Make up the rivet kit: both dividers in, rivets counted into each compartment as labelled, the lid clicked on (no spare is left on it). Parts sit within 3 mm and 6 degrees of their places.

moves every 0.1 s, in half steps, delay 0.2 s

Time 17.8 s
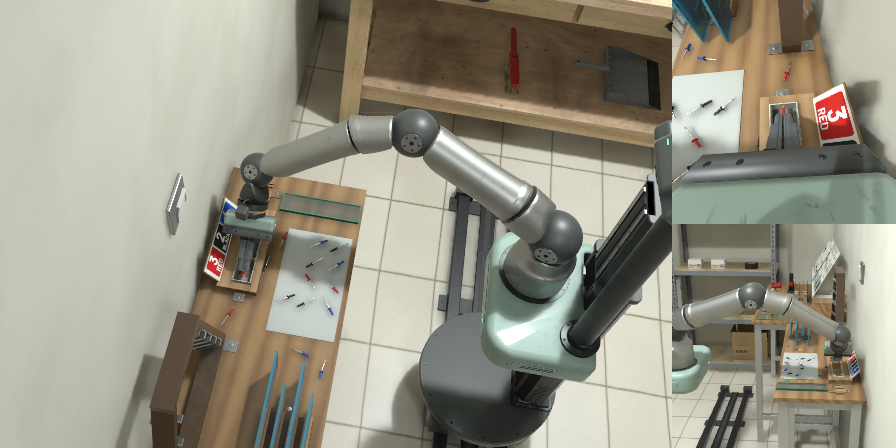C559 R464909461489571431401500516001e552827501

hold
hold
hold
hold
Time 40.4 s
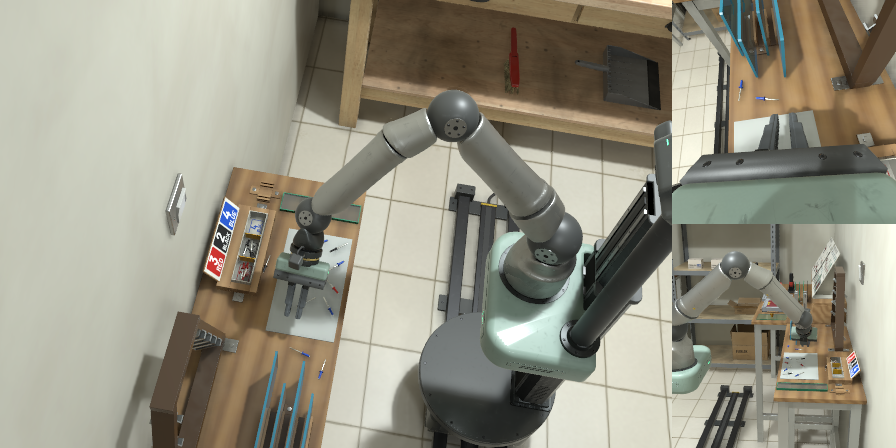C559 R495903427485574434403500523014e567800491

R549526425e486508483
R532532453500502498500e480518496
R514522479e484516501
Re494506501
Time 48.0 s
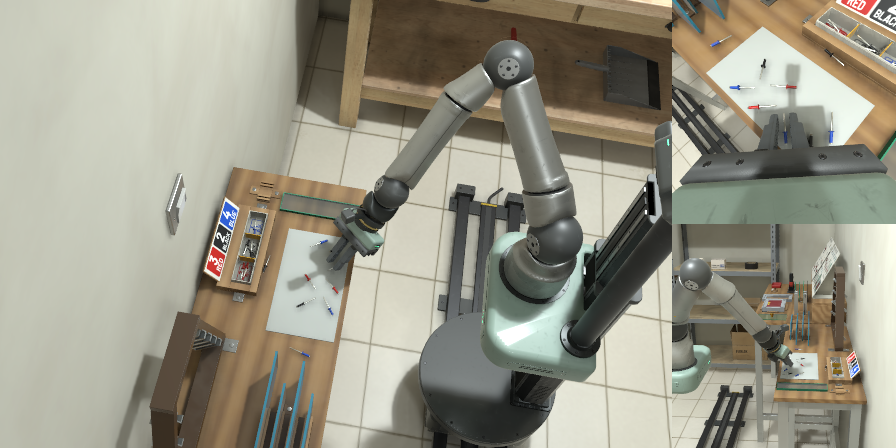C559 R515911467450577460438500578015e597801527

R500508500e499514512
Re498504504
R500500500
R500500500500500500485
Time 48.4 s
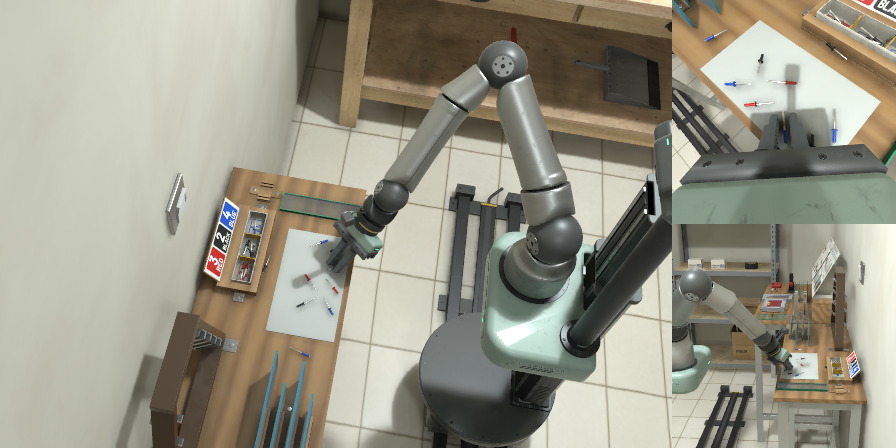C559 R515913467449577461439500579015e597808533

hold
hold
hold
hold
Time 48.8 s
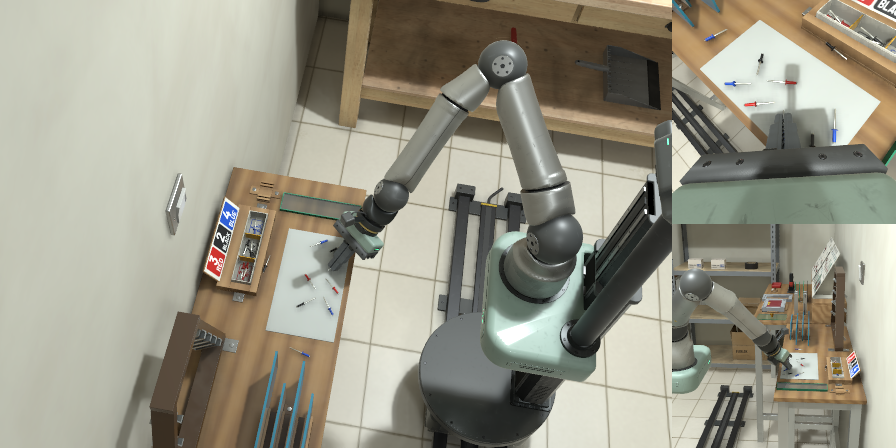C559 R515913467449577461438500579001e597808533

hold
R490480505500496498500
R475458510500490500500
R449452519498478504500e466412365
R433462532498470502500e453464408
R421476539498464500500e444508457
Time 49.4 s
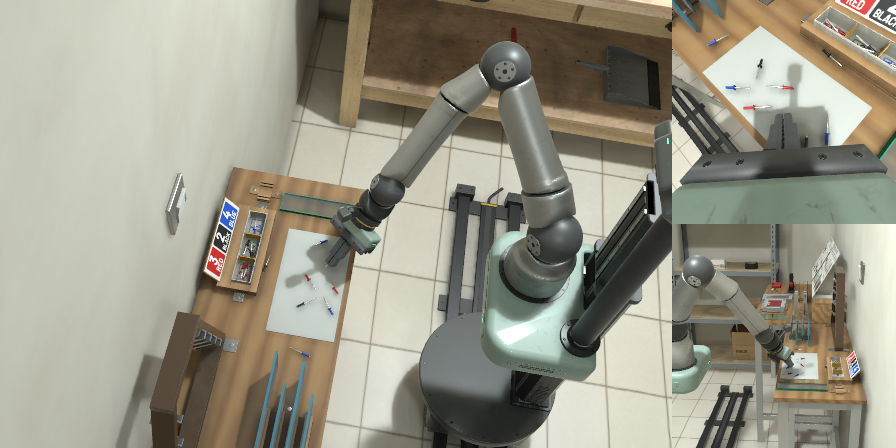C559 R513909468451577459436500577001e594796519

R415486542496460502500e433540494
R412496546496458502500
R412500544496456502500
R414504544496458502500
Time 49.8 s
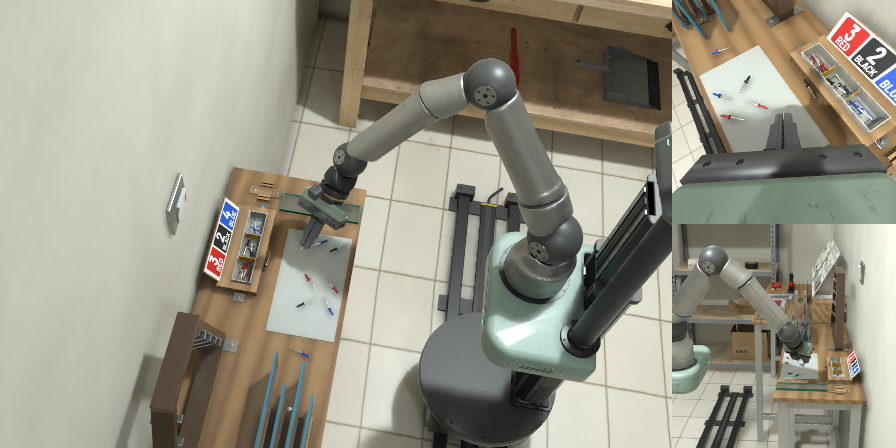C559 R496903476462575445418500557001e582795507

R414506546496460502500
R429510537496468502500
R448516527498476502500
R471510515498486502500
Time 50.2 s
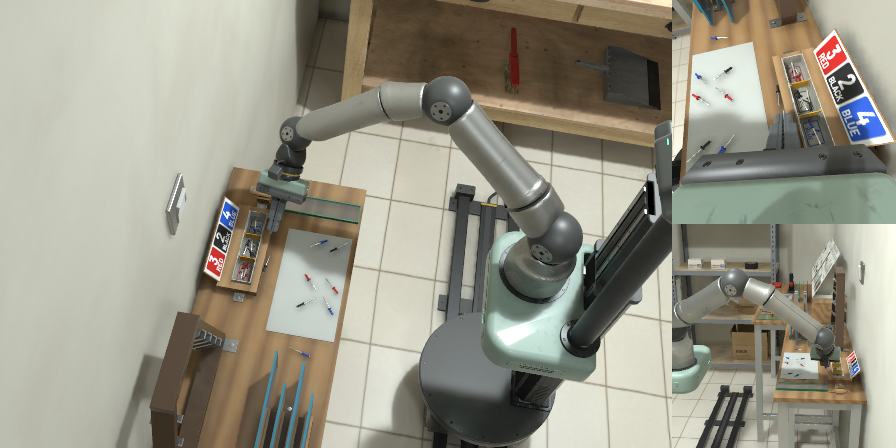C559 R477903486482573434404501527001e564815511

R488504505
hold
R498498500
hold
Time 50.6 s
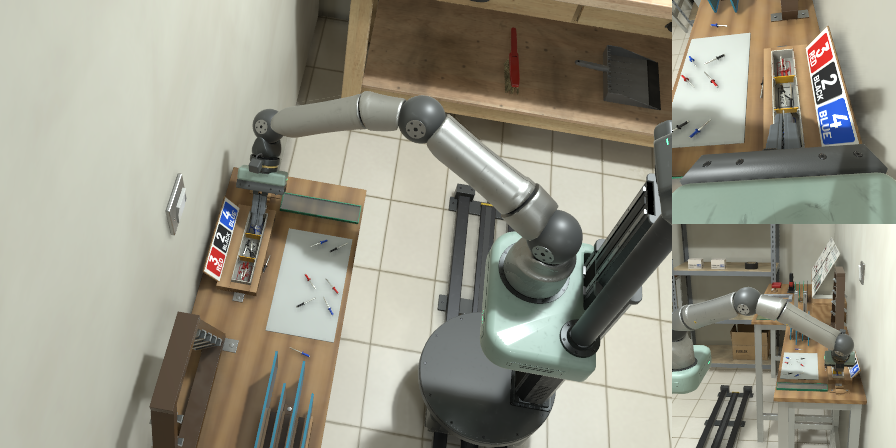C559 R470906490490572431401500515001e557828511

hold
R500506500
R500518500
R500522502
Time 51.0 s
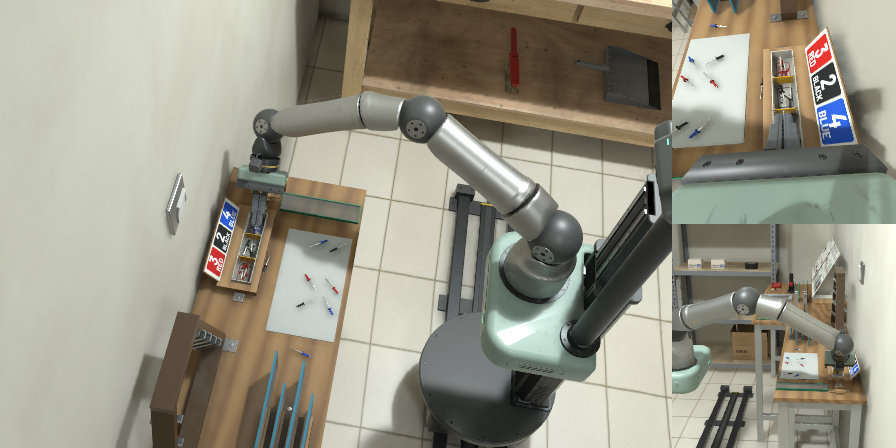C559 R469906490489572431401500515001e557828511

R500516500498500500510
R500508500500500500507
R500502500500500500500
hold
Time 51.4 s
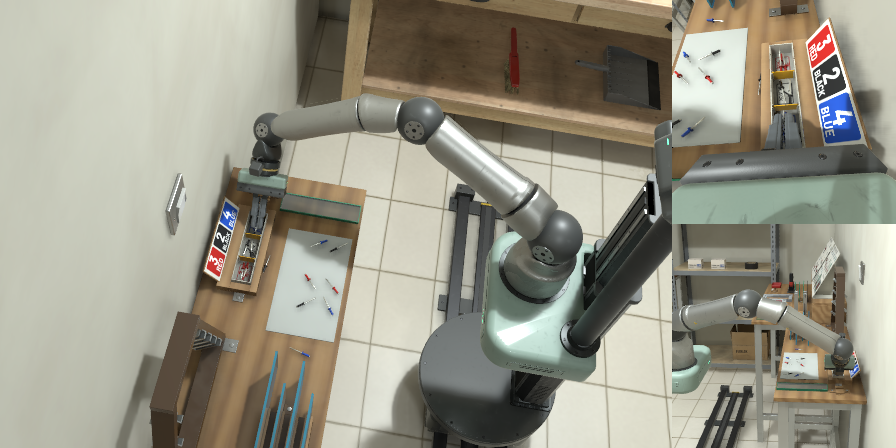C559 R470910490489571431401500515009e556830512

hold
hold
hold
hold
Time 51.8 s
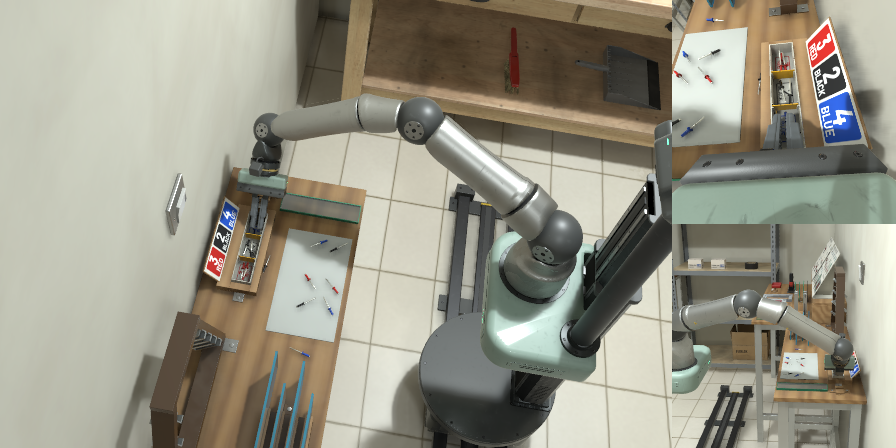C559 R470910490489571431401500515006e556830512

hold
R500484500
R504470500500504500503
R522468494502518500500
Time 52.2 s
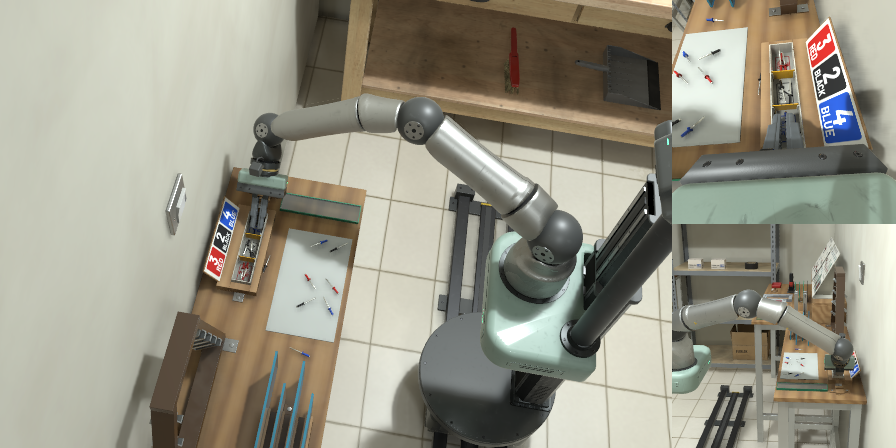C559 R470910490489571431401500515006e556830512

R545474486502534500504
R563482484502548500500
R571492483504556498500
R577500481504558498500e583406480
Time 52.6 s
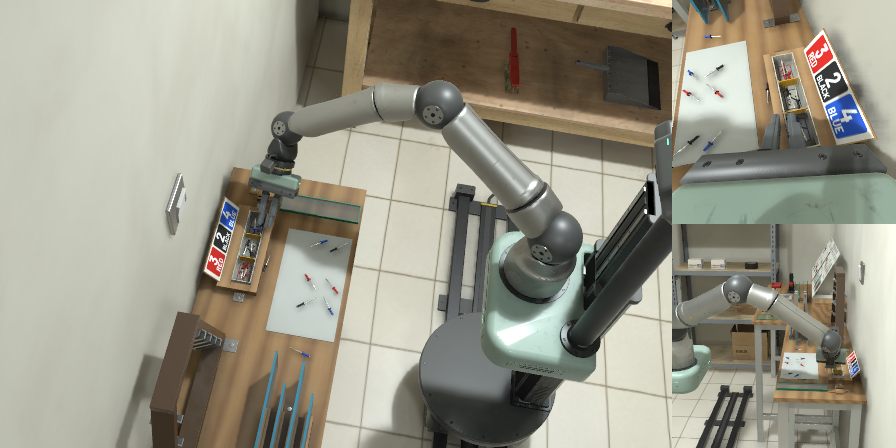C559 R476903488477572435406500533010e564817513

R579504481504558498505e579422483
R577510483502556496500
R573516485502554496500
R559530489502542496500
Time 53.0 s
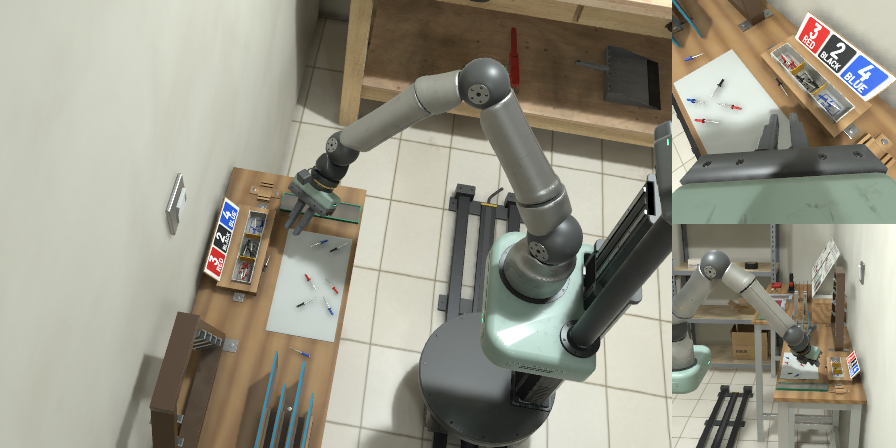C559 R492903484452574453430499571015e582797510

R542534494502526496500
R520520498500512498500
R506504497500504500500
hold
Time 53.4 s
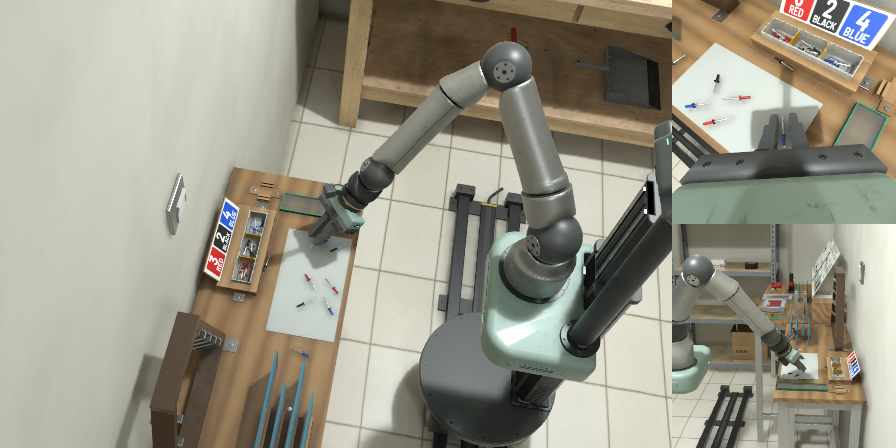C559 R504909482443576468452501588015e595798523

hold
R500512502
R500524502500502500500
R500522502e504550546
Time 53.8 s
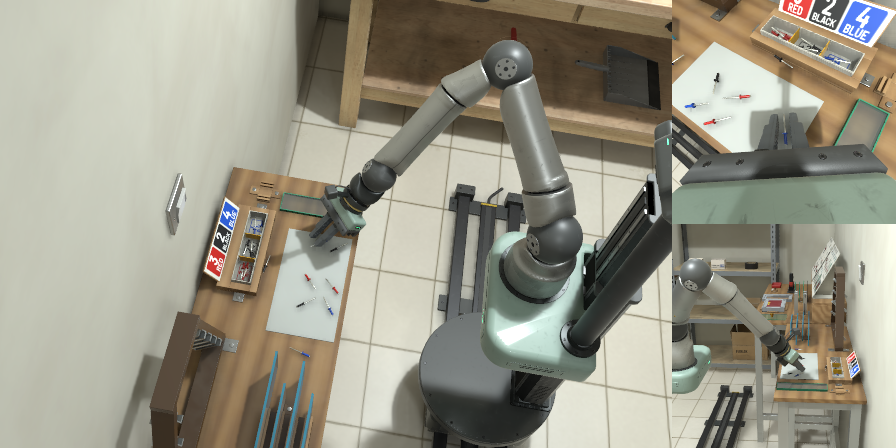C559 R504909482443576469452500588015e597801527

R500514500e505534530
Re501516512
hold
R500500500
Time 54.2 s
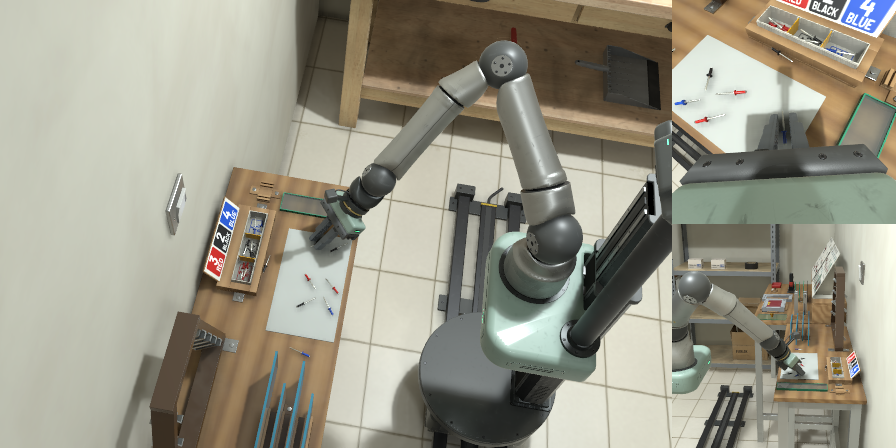C559 R504913482442576469453500588015e597810535

R500500500500500500485
R500500500
hold
hold
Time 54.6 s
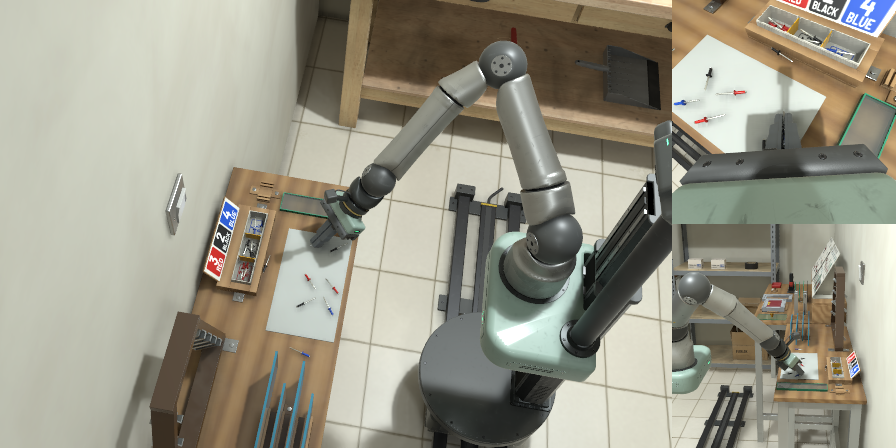C559 R504913482442576469453500588001e597810535

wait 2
R492486501500494500500
R482468502500486500500
R468456503500480502500
R445454509498466504500
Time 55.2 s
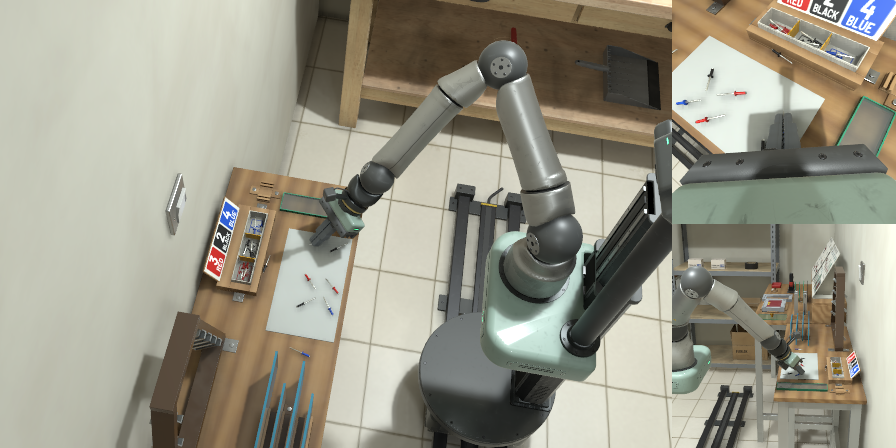C559 R503912482444576467450501587001e596806531

R429468517498450502500
R419484519498442502500
R417496520496438502500
R420504521496440502500
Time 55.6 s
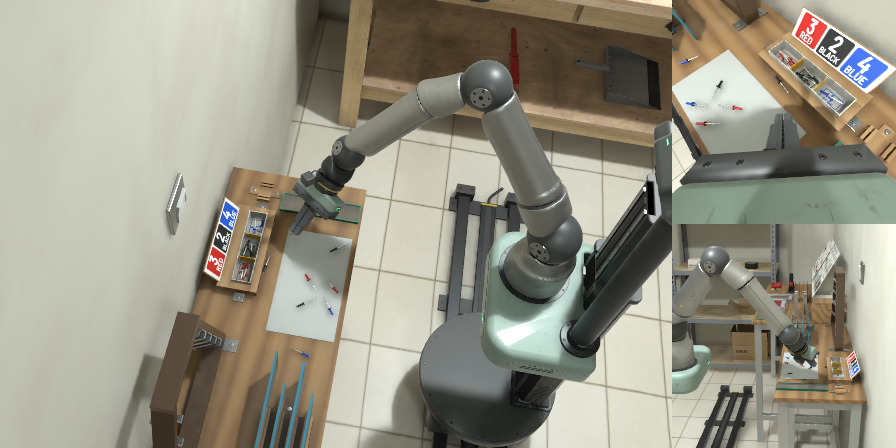C559 R490903485454574451427500568001e583794506

R423506519496444502500
R435508516496452502500
R449516515498462502500
R469512509498478502500
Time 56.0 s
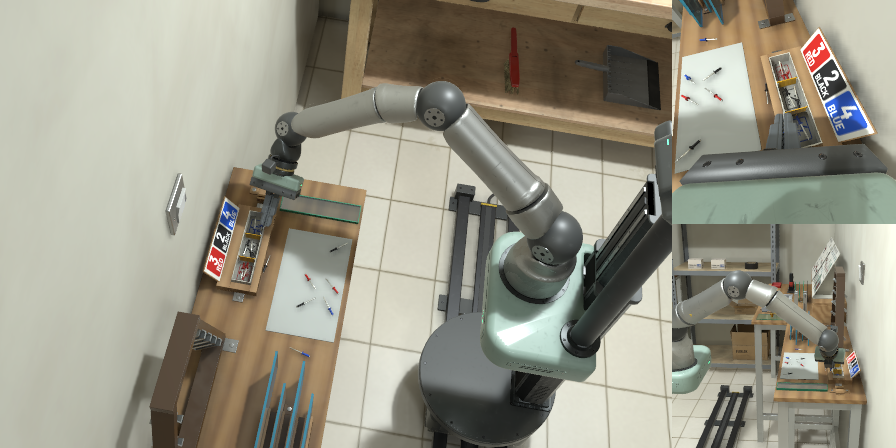C559 R473904489480572434404500529001e564814509

hold
R498498500500500500500
hold
hold
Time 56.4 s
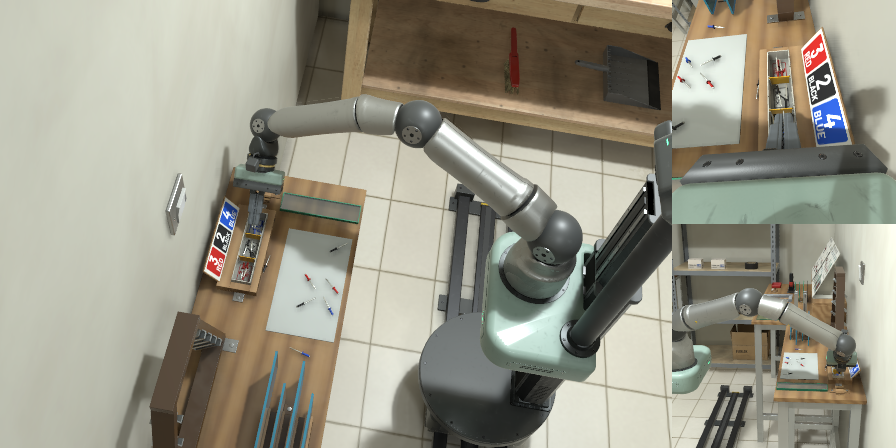C559 R468906490489571431401500516001e555830509

R498506500500500502500
R498518500
R498522500
R500516500500500500510
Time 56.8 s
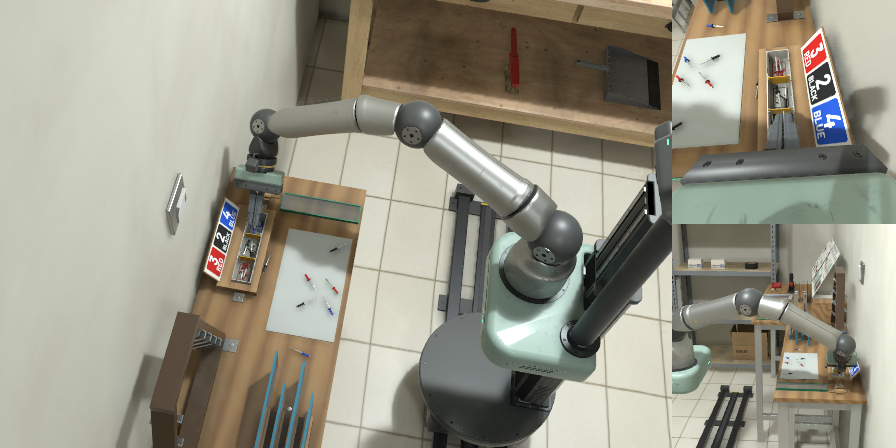C559 R467907490489572431401500516001e555830509

R500508500500500500507
R500504500
hold
hold
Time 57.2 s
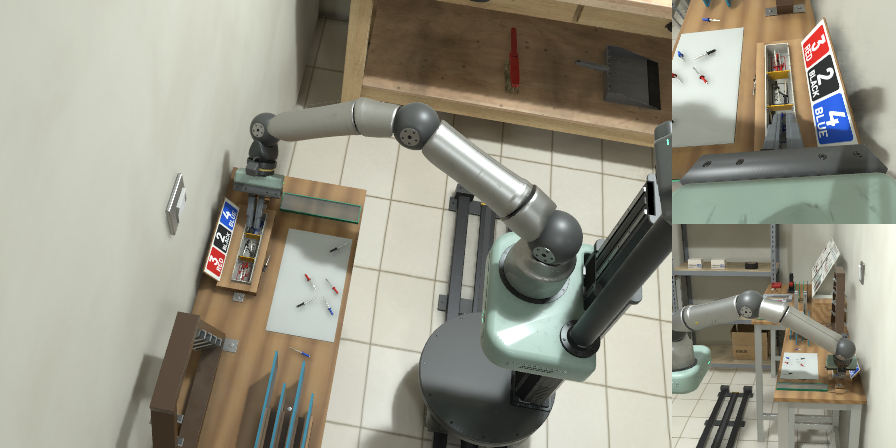C559 R467910490489572431401500516006e554832510

hold
hold
hold
hold
hold
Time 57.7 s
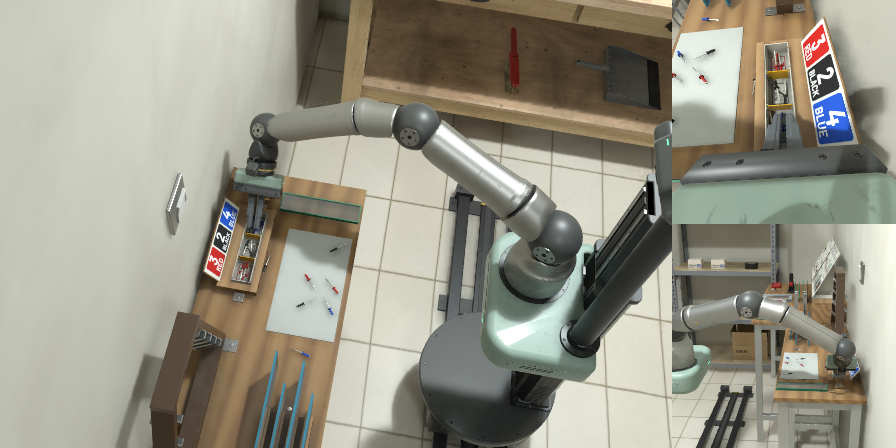C559 R467910490489572431401500516006e554832510

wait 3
R500484500
R502468496500504500500
R509468485500520500500
R518478472500538500503
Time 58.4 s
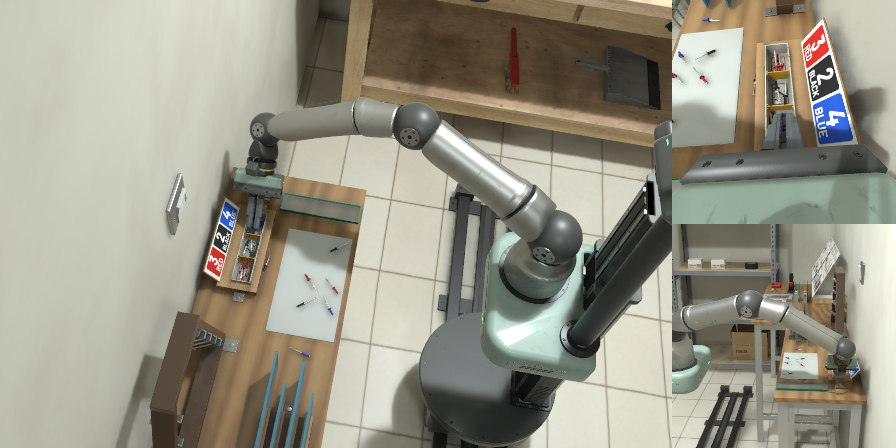C559 R467909490489572431401500516006e554831510

R527486461502552500500
R530492459502560498500
R532496459502564498500
R533498461502564500500
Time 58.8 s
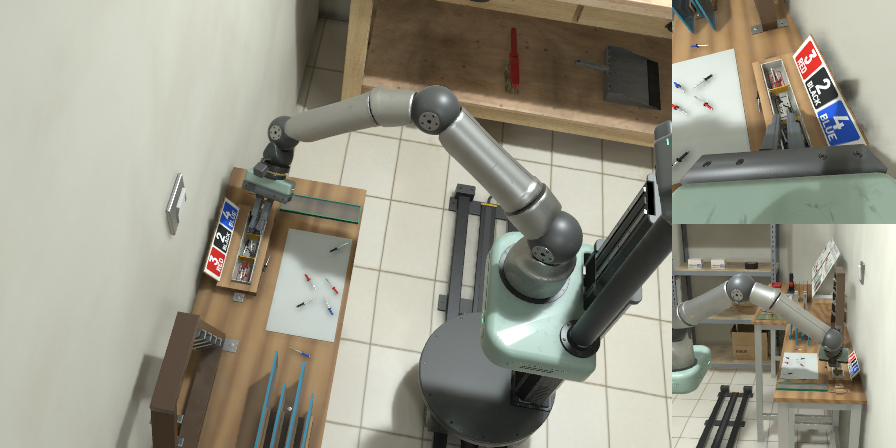C559 R471904485471572437409499541008e563814508

R533500461500562500500
R533502463500562498505
R531506469502552496500
R528504475502542496500
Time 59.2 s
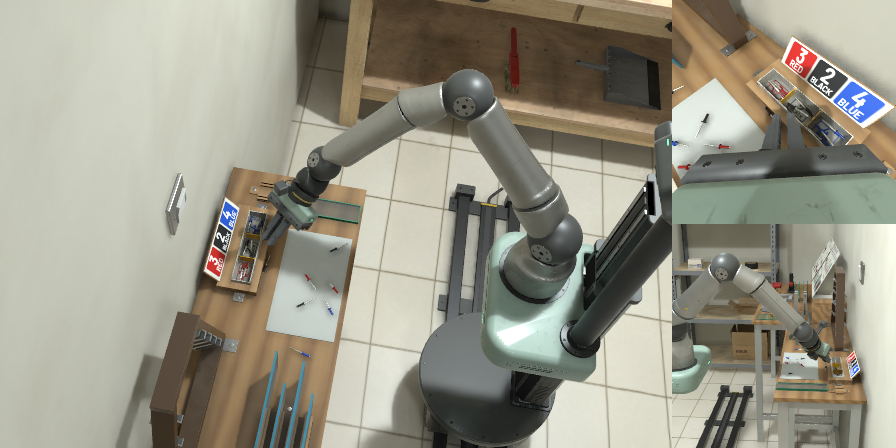C559 R478903476445572457438500579008e576799505

R522500480502540498500
R526496476502546500500
R531496465500556500500
R537498464500562500500
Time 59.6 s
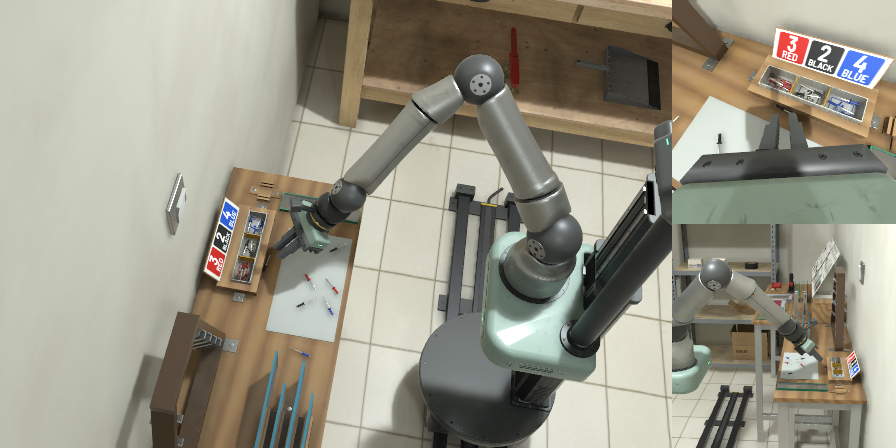C559 R484903470436574480471500596013e582804520

R541500464502562498500e451498448
R541500464502562498500e446498437
R543504464500564498500e443502425
R545504462500564498500e445506421
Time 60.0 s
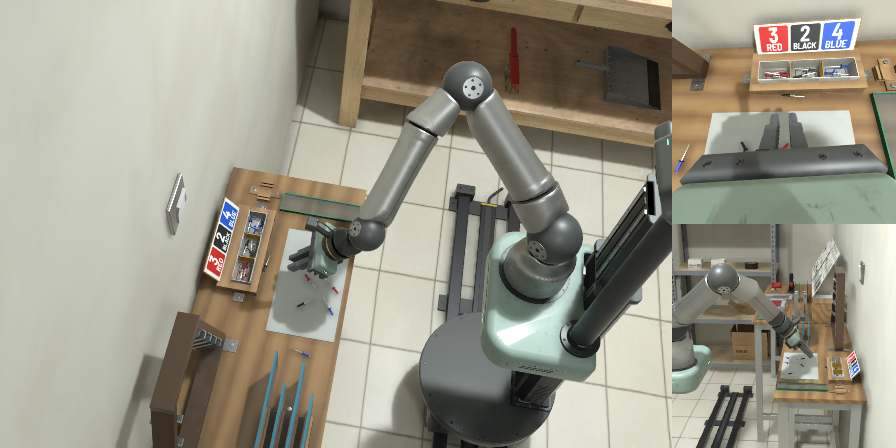C559 R492903462434575510515500599013e575807515

R545506462500564498503e445512421
R547508462500564498500e447520423
R547512460500564498500e449528426
R539520466500554498500
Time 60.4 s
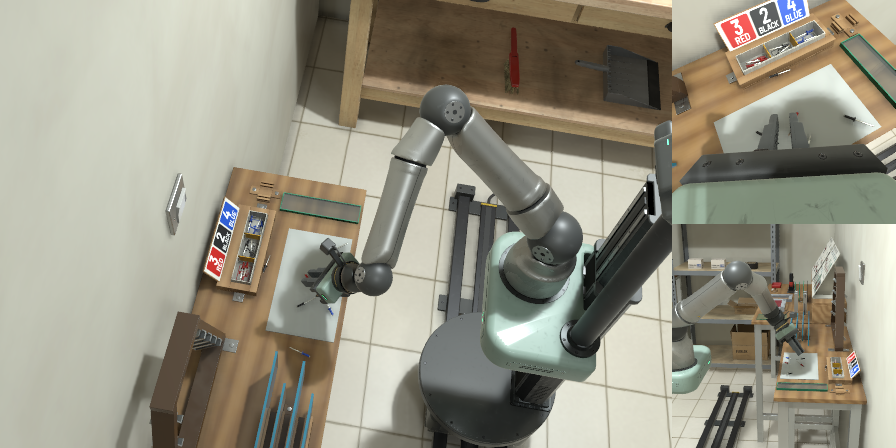C559 R502904453447575539559500581016e563808499

R530526473500538500500
R517520486500522500500
R505510493
hold
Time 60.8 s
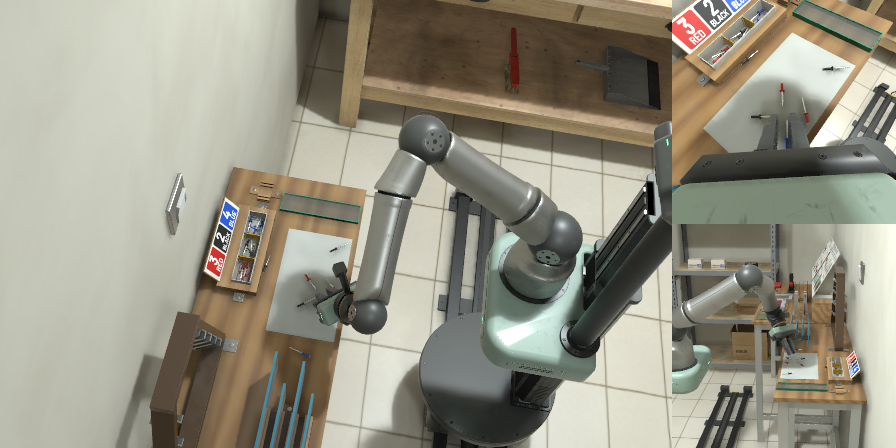C559 R511908446466576556586500551016e554814485

hold
R500510502500502500500
R502520500
R500520500
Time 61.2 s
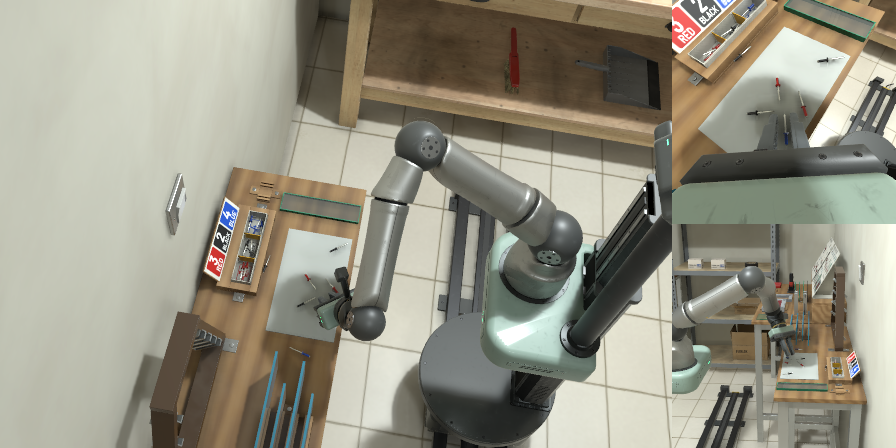C559 R511909445469576557588500548016e552815484

R500516500
hold
hold
R500500500500500500484
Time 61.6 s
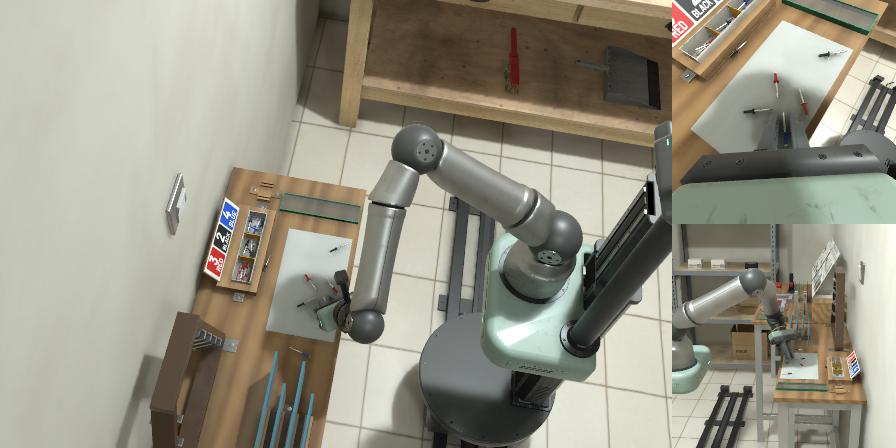C559 R512913445469576557588500547016e551817483

R500500500
hold
hold
hold
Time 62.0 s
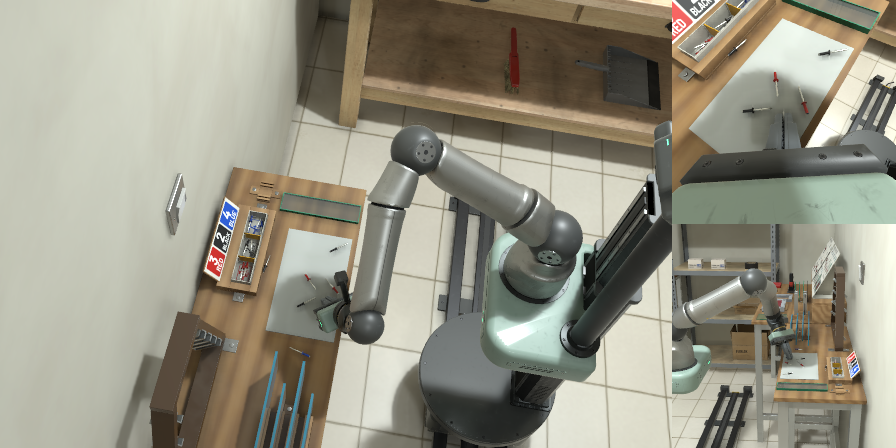C559 R512913445469576557588500547001e551818483

hold
R489478509500486500500
R476458520500470500500e532466541
R463460534500454500500e542464560
R453474540500442502500e551464570
R451482541500436502500e555470575
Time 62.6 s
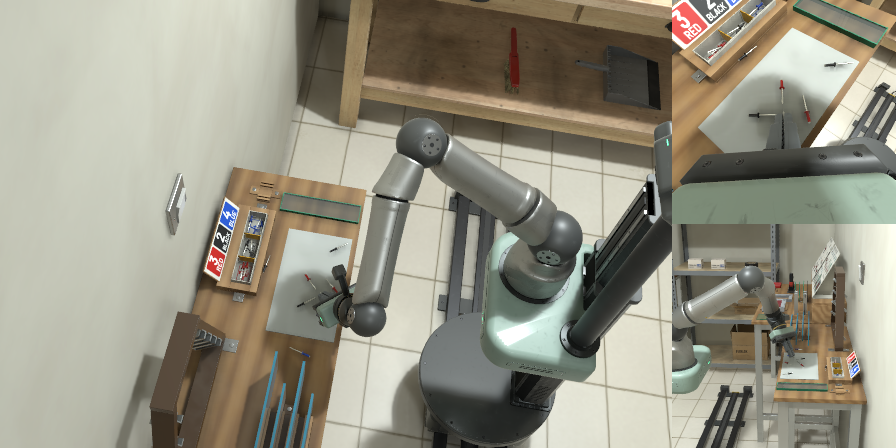C559 R509908447463576554582500557001e554814487

R453486540502434502500e557480579
R453492538500434502500e557488579
R455494538500436502500e557494577
R455496538500436502500e557502573
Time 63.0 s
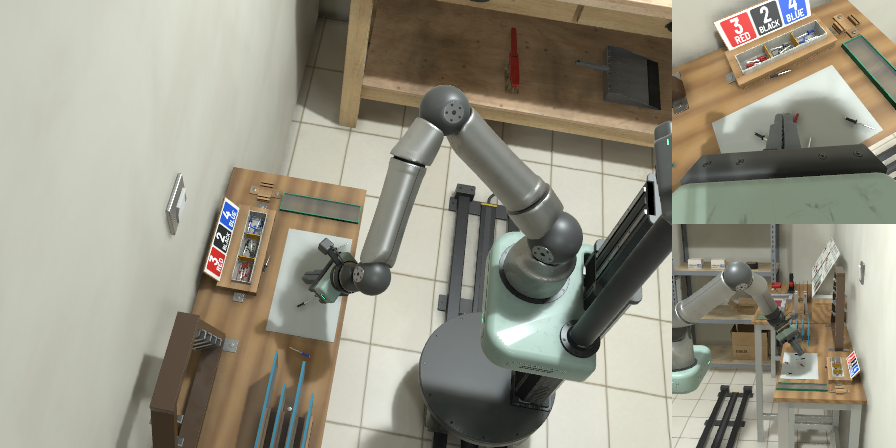C559 R499904456442575532548500588001e566807504

R457498538500434502500e554506565
R459498540498436502500e547500548
R461500538498438500500e532488517
R470500527498452502500e513478489
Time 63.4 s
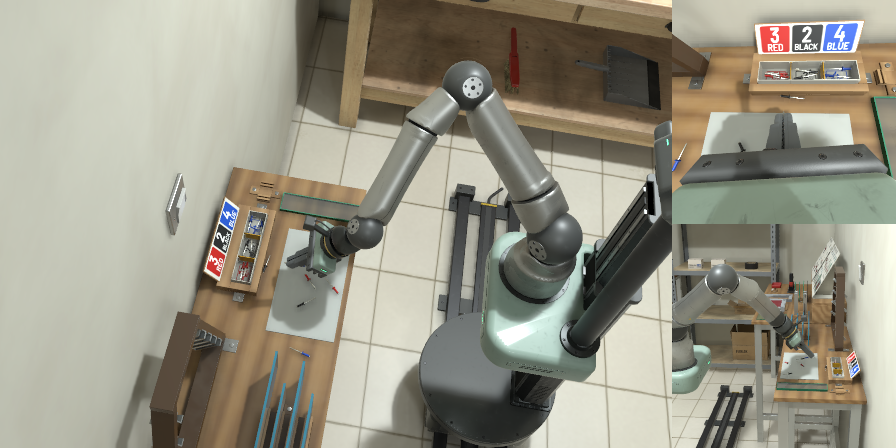C559 R489903464433574500500499600001e578807519

R481500516498470502500e499472468
R489502509500478500500e489466449
R487504511500478500500
R485496513500478502500
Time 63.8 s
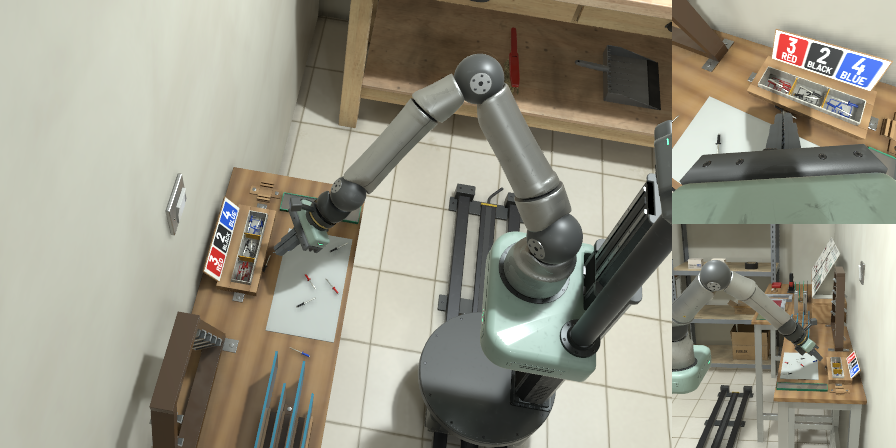C559 R483903471437574476464500593001e582803518

R483490514498476502500
R476498526498462502500
R469502535500444502500
R467504539500436500500
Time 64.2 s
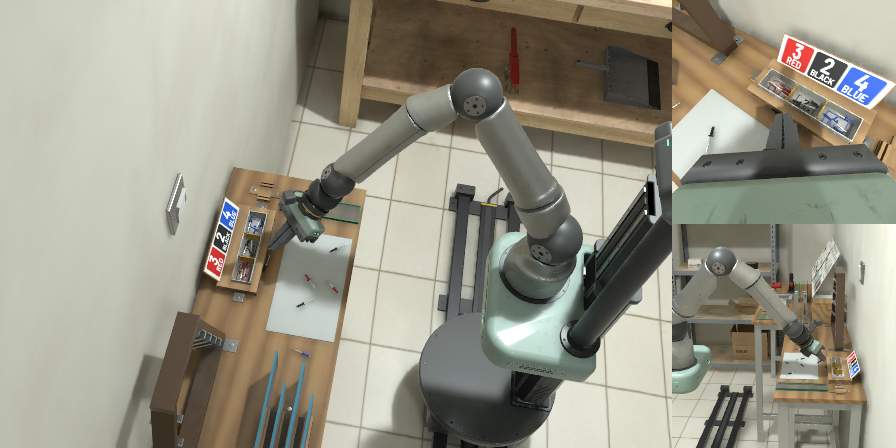C559 R480903474441573465448500586001e577795501

R470504541498436500500
R470506541498436500500
R472508541498438500500
R477512534498450500500
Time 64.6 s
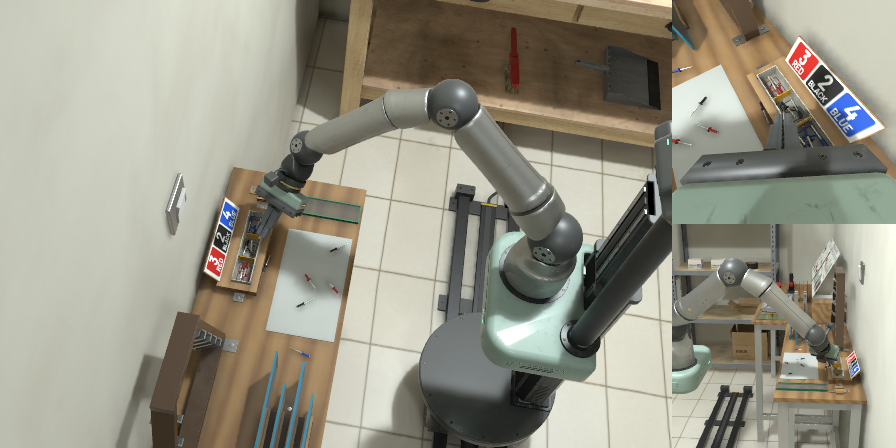C559 R472903482462572442416500554001e566807503

R484512526498464500500
R491506513498480500500
hold
R500498500500500502500
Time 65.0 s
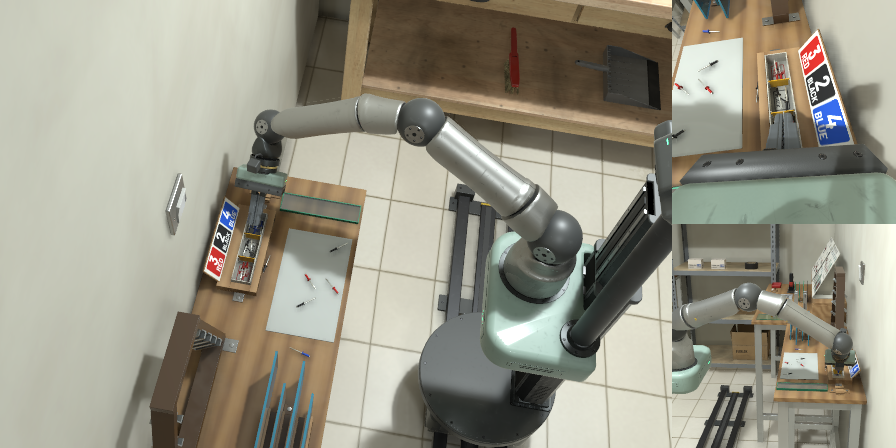C559 R468906490488572431402500518001e555827507

hold
hold
R498512498
R500522498
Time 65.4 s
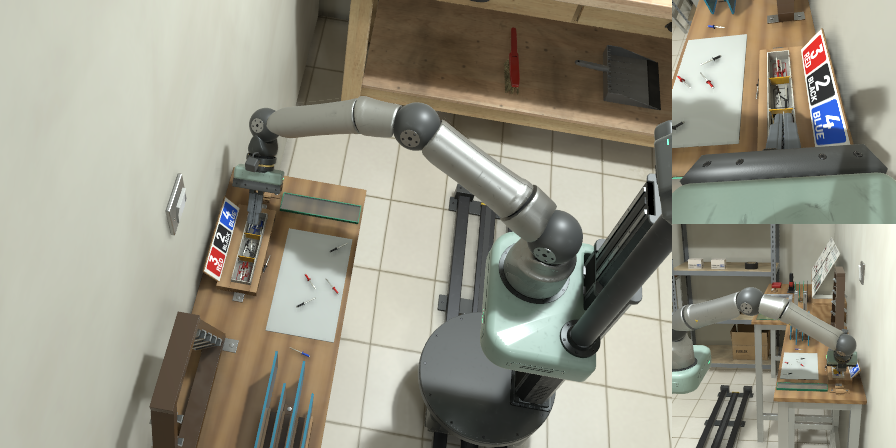C559 R467906490489571431401500515001e554829508

R500520498
R500514500500500500510
R500508500500500500507
hold
